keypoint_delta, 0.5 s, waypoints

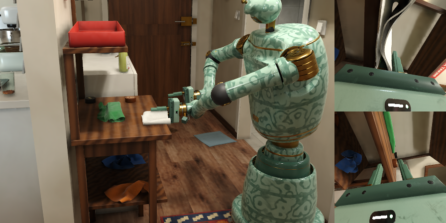R 20 520 1754, -98 9 -20, -9 -100 -1, 44. L -64 518 1563, -98 0 -18, 1 -100 -4, 10. Base. Camera 1324, 0 31 95, 100 0 0

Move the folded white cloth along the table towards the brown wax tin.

L497498520500496498500505500 B500500500
